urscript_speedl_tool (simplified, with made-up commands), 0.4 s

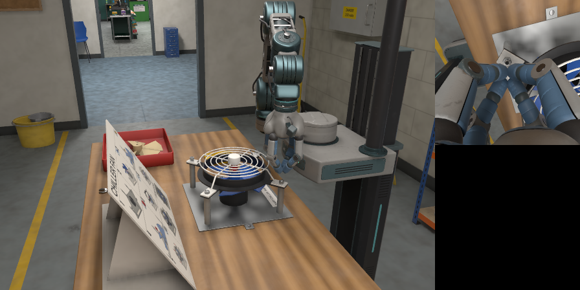R 172 449 937, 0 100 -1, -71 1 70, 6, tips 0 -12 157, 12 0 158, 0 12 157, -12 0 158. Base. Camera 597, 0 38 92, 100 1 0

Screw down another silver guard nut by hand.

speedl(in_tool([-0.050, 0.071, -0.066, -0.02, 0.00, -2.07]), a=5)
rq_move(248)
set_thumb([0.000, 0.000, 0.000])
set_index([0.000, 0.000, 0.000])
set_middle([0.000, 0.000, 0.000])
set_ring([0.000, 0.000, 0.000])
set_base([0.000, 0.000, 0.000])
